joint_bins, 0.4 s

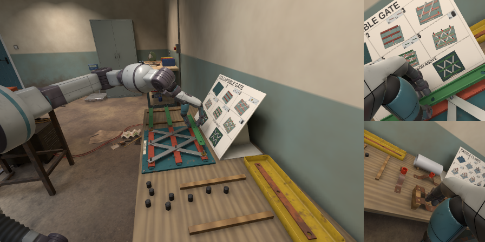R joints 139 58 -76 130 75 -93 71, 630 -171 172, 0 0 -100, 100 0 0, 119, tips 21 -14 152, 30 130 154, 6 130 155. L joints -29 101 71 108 65 -66 54, 755 514 66, 7 -1 -100, -94 -34 -6, 19, tips 21 -38 153, 34 -77 155, 9 -77 154. Torso joints 269. Camera 826 -196 424, -16 89 -43, 99 17 -2

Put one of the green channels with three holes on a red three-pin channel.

128 128 128 128 128 128 128 255 128 128 128 128 128 128 128 128 128 128 138 124 131 124 126 142 8 128 128 128 128 128 128 128 128 128 128
